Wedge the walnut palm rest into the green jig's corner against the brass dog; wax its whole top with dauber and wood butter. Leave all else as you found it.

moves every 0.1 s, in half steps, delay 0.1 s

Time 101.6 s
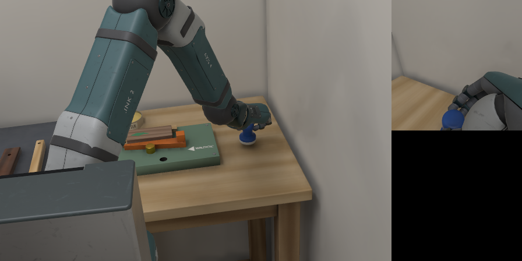C529 R515663545480574564595500530024t515528624i522566626m504567625e473556455

R419456541500484500500
R409456547500482500500
R405460548500480500500
R403464550500480500500
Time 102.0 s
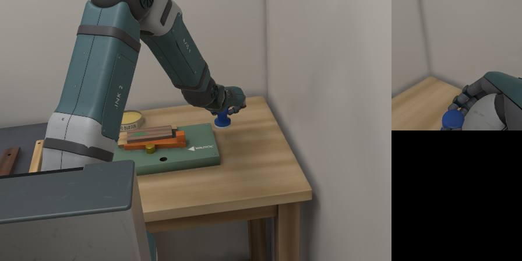C529 R498654553472574561591500542024t515528624i522566626m504567625e465552453

R399472552500480500500
R397478552500480500500
R397484552500480500500
R397490552500480502500
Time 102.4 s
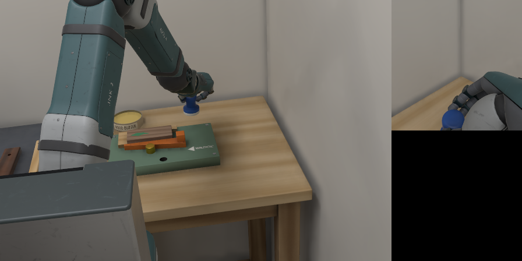C529 R478649563464575556584500554024t515528624i522566626m504567625e458551455

R395498552500480502500
R397504552502482500500
R397510552502482500500
R399518552500482500500
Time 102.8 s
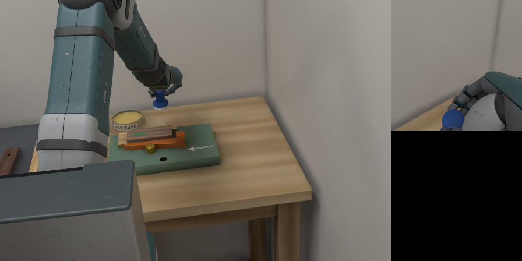C529 R456649574456574550576500565024t515528624i522566626m504567625e451554460

R401524548500484500500
R409526545500486500500
R430526534502488500500
R451524523502492500500
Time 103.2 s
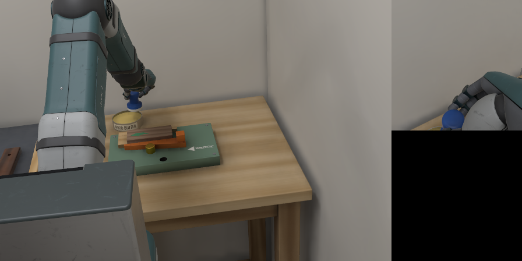C529 R436654584451575545567500574024t515528624i522566626m504567625e445561468

R473514512
hold
hold
hold
R498512506494498498500
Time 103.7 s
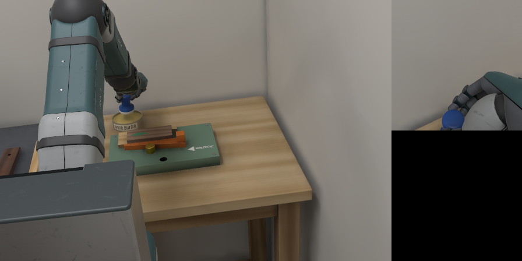C529 R432656586449574544565500576024t515528624i522566626m504567625e442564471

R495526512490494493500
R493532512490494493500
R494528506494496496500
R492516494498496498500
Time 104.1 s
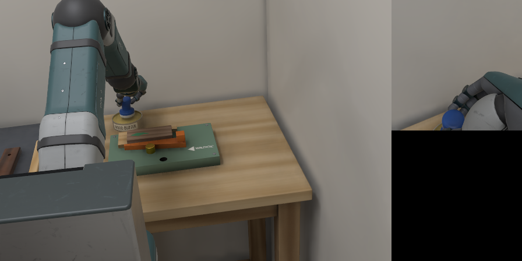C529 R431661588451578538563502577024t515528624i522566626m504567625e442568473

R491508483
R501508480498500500500
R513506485498502500500t503522493i498482494m501492497
R518506497
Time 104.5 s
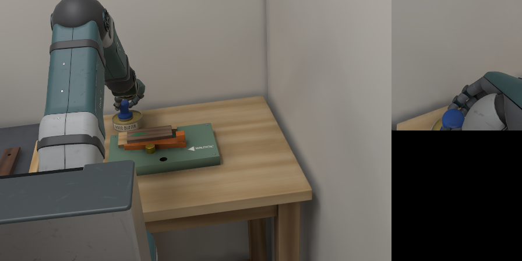C529 R430662585451579537562501578024t516528624i522566626m504567625e441567473

R515506511498502500500
R503506518
R491506517500500502500
R489504511i499484495m500494499
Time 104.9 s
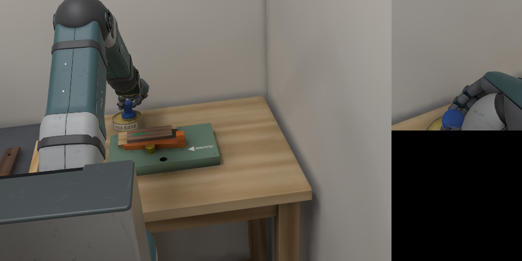C529 R432663587452579537563502578023t517527624i521565625m504566624e442568474

hold
hold
hold
R502492496
R509480489
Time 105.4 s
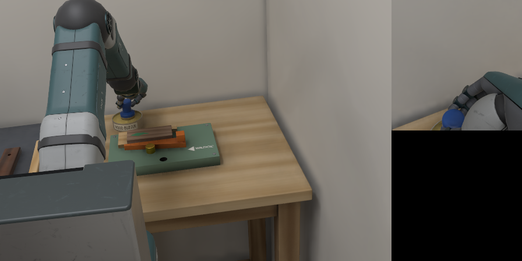C529 R431663588451579538563502578024t517527624i521565625m504566625e442569474

R522472475500504500500
R534470460500506500500
R547472447500508500500
R558470435500510500500t500522493i499483494
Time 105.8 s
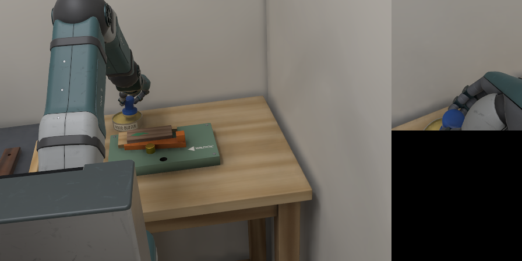C529 R435658583452579539565502576024t517528624i521566626m504567625e443563470

R562470430498510500500
R564470428498512500500
R564472428498512500500
R564474428500512500500
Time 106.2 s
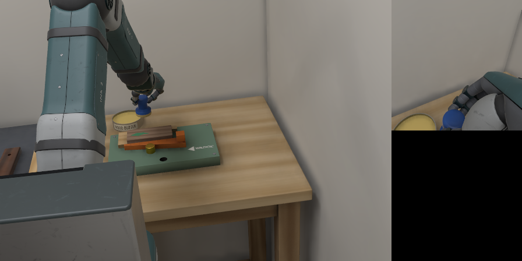C529 R448652569455579542570502571024t515528624i521565625m504567625e448553459

R564480430500514500500
R558492437498512500500
R541512458498508500500
R521528479500504500500
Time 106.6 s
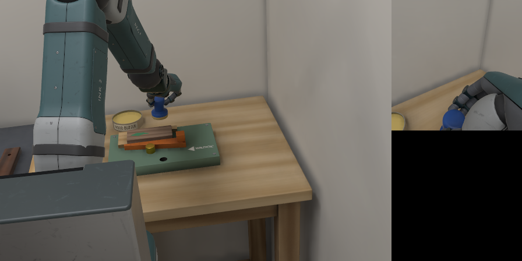C529 R461648555459579546577502564024t515528624i521565625m504567625e451546449

R508524492500502500500
hold
hold
hold
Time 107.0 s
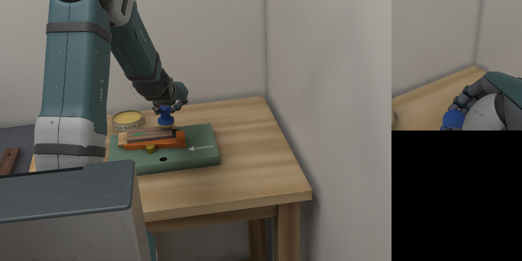C529 R463652552460579547578502563024t515528624i521565625m504567625e452546449

R500512504496496498500t502522493m501493497
R498522504492494496500
R486520501492492496500
R470510498496492498500
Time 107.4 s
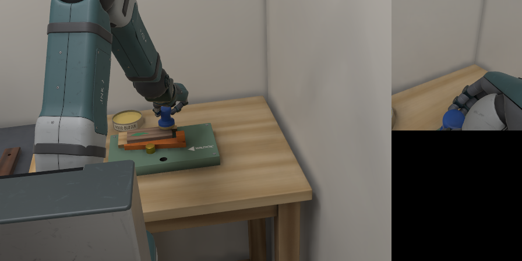C529 R463654553461581544577503564024t515527624i521565625m504567625e452547451

R456506495498490498500
R450506495498490500500
R448506493498490500500
R446506493500490500500
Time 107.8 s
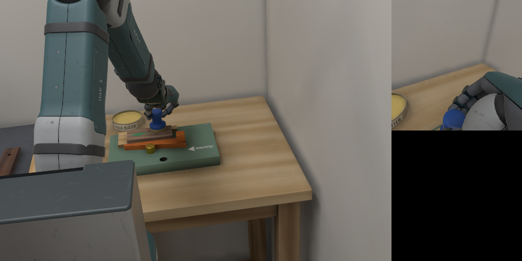C529 R456655552459582540572503569023t515528624i521565625m504567624e450547451

R444506495500490500500
R444506495498490502500
R446506491498490502500
R451504485498492500500
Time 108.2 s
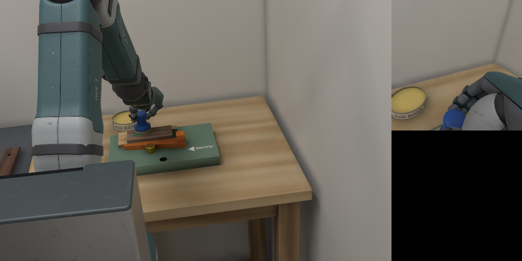C529 R446655551456582537568502574023t515528624i521565625m505567624e447547450

R470504472500494500500
R490504459500500500500
R514504465500504500500
R531504480498508500500
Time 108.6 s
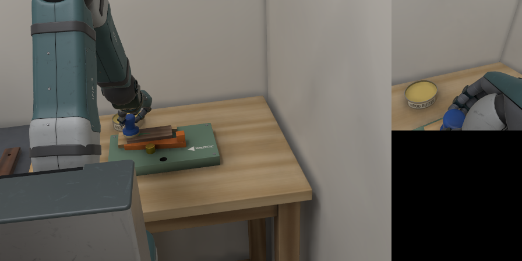C529 R440655545455582536565502576023t516528624i521565625m505567624e445545447

R542504495498510500500
R548504501498510500500
R552504503500510500500
R552504505500510500500
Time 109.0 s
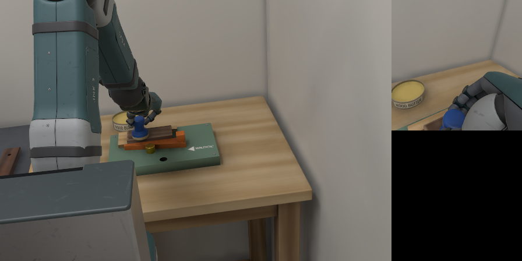C529 R448655543457582538569503572023t516527624i521564625m505567624e447544446

R552504505500510500500
R554504505498510500500
R550504509498510500500
R541504514500508500500
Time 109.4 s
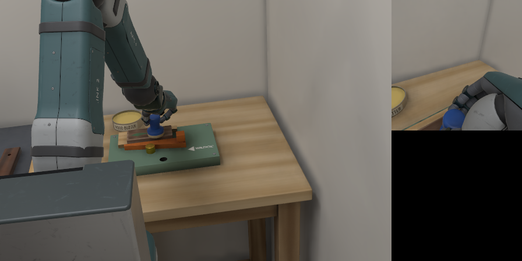C529 R458655545460582541574503567023t516527624i521564625m505566624e450545447

R513504519500502500500
R485504517500496500500
R463504510500492500500
R454504501500492500500
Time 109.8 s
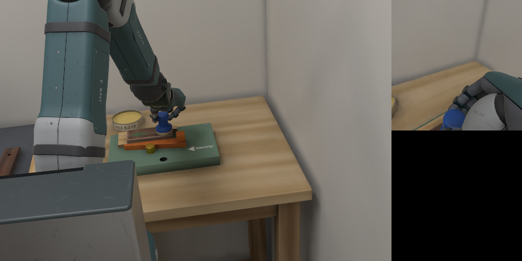C529 R461655548461582541575503566023t516528624i521564625m505567624e451546449

R448504495500490500500
R446504493500490500500
R444504495498490500500
R446504495498490502500
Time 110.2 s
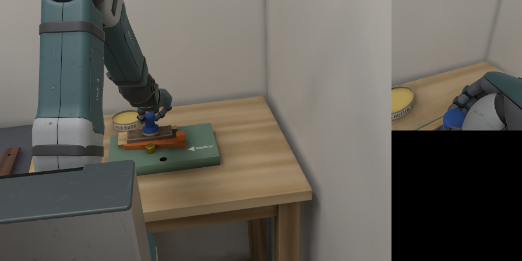C529 R452655547458582539571502571023t516528624i521564625m505567624e448546448

R450504495500490500500
R456504495500492500500
R470504496
hold
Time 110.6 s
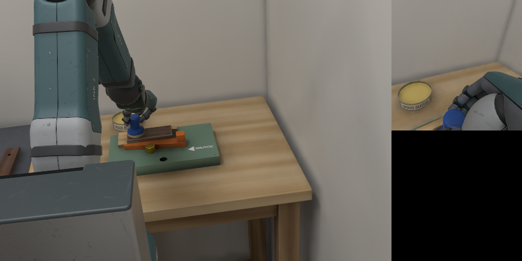C529 R442655546456582536566502575023t516528624i521564625m505567624e445545448

hold
hold
R508492498498502500500
R524480497500506500500
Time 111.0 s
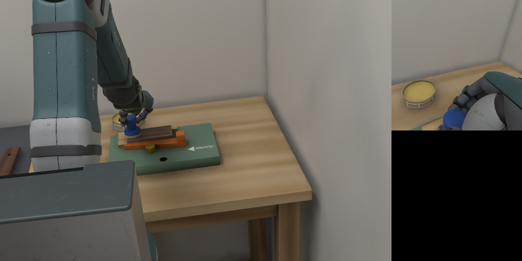C529 R441655546455582536565503576023t516528624i521564625m505567624e445545448

R550470499500510500500
R574468496500516500500
R594472496500520500500
R607478494500522500500
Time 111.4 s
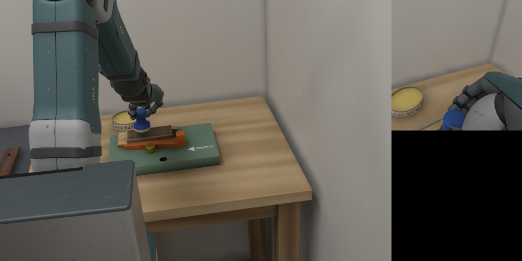C529 R450650546458582539570503571023t515527624i521564625m505567624e447543444

R613486495500522500500
R615496495500522500500
R615508495500522498500
R613518495500520498500
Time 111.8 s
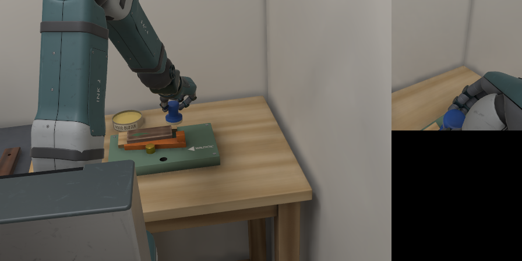C529 R472647545464582545581503559023t515527624i521564625m505567624e453543442

R611528495500520500500
R609536492500520500500
R607544494500518500500
R603550494500518498500
